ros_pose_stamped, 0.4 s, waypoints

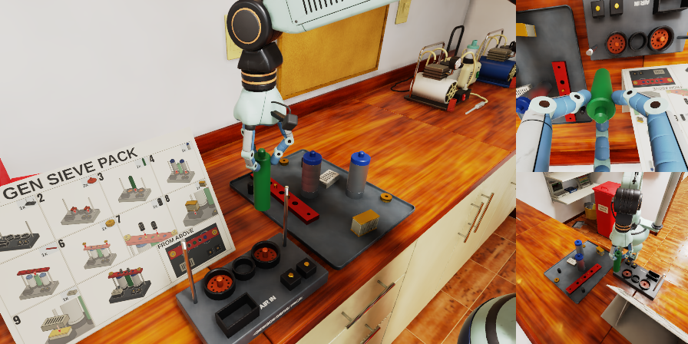R 502 170 237, 1 -2 -100, 64 77 -1, 30, tips 0 -24 146, 19 11 146, -19 11 147. Base. Camera 98 545 570, 62 -56 -55, -68 -73 -2
pose: {position: {x: 0.5023, y: 0.1699, z: 0.2366}, orientation: {x: 0.342, y: 0.940, z: -0.008, w: 0.006}}
gripper: {position: 0.0295}
thumb: {thumb_x: 0.0000, thumb_y: -0.0242, thumb_z: 0.1461}
index: {index_x: 0.0191, index_y: 0.0112, index_z: 0.1457}
middle: {middle_x: -0.0189, middle_y: 0.0112, middle_z: 0.1465}
base: {forward: 0.0000, left: 0.0000, turn_left: 0.000}

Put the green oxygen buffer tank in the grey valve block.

pose: {position: {x: 0.4561, y: 0.2592, z: 0.2110}, orientation: {x: 0.342, y: 0.940, z: -0.006, w: 0.003}}
gripper: {position: 0.0146}
thumb: {thumb_x: 0.0000, thumb_y: -0.0071, thumb_z: 0.1388}
index: {index_x: 0.0001, index_y: 0.0000, index_z: 0.1353}
middle: {middle_x: 0.0016, middle_y: -0.0022, middle_z: 0.1350}
base: {forward: -0.0002, left: -0.0001, turn_left: 0.000}
